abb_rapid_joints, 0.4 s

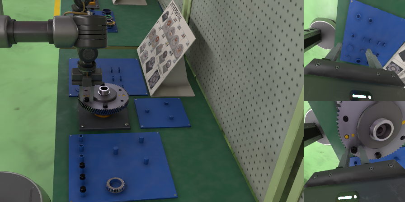R joints 95 10 -113 108 -67 -2 98, 446 -81 104, 0 0 -100, 100 -2 0, 27. L joints 103 46 -113 124 -74 0 79, 431 300 161, 0 0 -100, 100 4 0, 75. Torso joints 781. Base. Camera 396 -1419 987, 19 81 -55, 98 -17 9
T_ROB_R: MoveAbsJ [95.1,10.0,-112.9,108.5,-67.4,-2.0,98.1], vmax, fine, tool0;
T_ROB_R: g_MoveTo 26.9;
T_ROB_L: MoveAbsJ [103.0,45.6,-112.6,124.4,-74.0,0.2,79.5], vmax, fine, tool0;
T_ROB_L: g_MoveTo 74.6;
Set_torso [780.9];
Set_base [0.0,0.0,0.0];

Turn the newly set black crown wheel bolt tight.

T_ROB_R: MoveAbsJ [98.2,8.4,-117.8,108.9,-62.3,-0.3,42.0], vmax, fine, tool0;
T_ROB_R: g_MoveTo 27.5;
T_ROB_L: MoveAbsJ [102.9,45.6,-112.6,124.4,-74.0,0.2,79.4], vmax, fine, tool0;
